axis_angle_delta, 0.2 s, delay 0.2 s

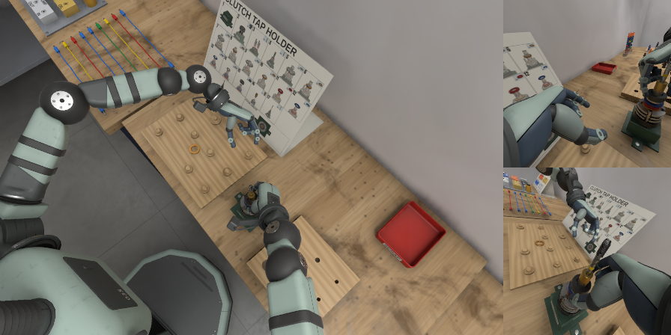R 471 -109 137, -18 43 -89, 92 39 0, 24, tips 13 14 105, 13 65 106, 5 37 53, -8 36 47. L 582 7 137, -48 -51 -71, -73 68 0, 32, tips 13 -9 105, 13 -70 105, 5 -37 62, -9 -34 56. Base. Camera 325 -253 847, 28 26 -93, 63 -77 -3

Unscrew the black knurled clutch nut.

right position: -0.1 0.2 0.1; rotation: 0.01 -0.01 -1.00 41.7; thumb: 0.0 0.0 0.0; index: 0.0 0.0 0.0; middle: 0.0 0.0 0.7; ring: 0.0 -0.2 0.7
left position: 0.1 0.1 -0.1; rotation: -0.84 0.51 0.17 0.1; gripper: 3.2; thumb: 0.0 0.0 0.0; index: -0.1 0.0 0.0; middle: 0.0 0.0 0.0; ring: 0.0 0.0 0.0
base: 0.0 0.0 0.0
